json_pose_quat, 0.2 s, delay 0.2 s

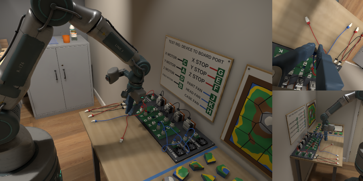R 475 216 105, -14 5 -99, -55 83 12, 9. Base. Camera 431 -500 628, 9 87 -49, 100 -8 5
{"arm": {"position": [0.475, 0.216, 0.105], "rotation": [0.062, 0.290, -0.954, -0.043], "gripper": 0.009}, "base": [0.000, 0.000, 0.000]}

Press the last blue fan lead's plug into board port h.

{"arm": {"position": [0.568, 0.222, 0.096], "rotation": [-0.140, 0.290, -0.944, -0.076], "gripper": 0.000}}
